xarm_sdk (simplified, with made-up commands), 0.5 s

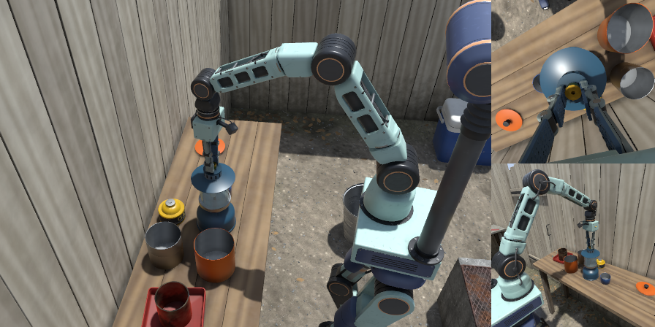R 556 0 280, 0 0 -100, 5 100 0, 26. Base. Camera 147 981 1236, 22 -71 -67, -96 -29 -1
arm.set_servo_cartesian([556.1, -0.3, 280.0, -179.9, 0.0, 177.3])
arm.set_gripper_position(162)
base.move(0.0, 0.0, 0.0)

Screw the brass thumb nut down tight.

arm.set_servo_cartesian([557.1, 0.0, 279.0, -179.8, 0.0, 157.0])
arm.set_gripper_position(126)
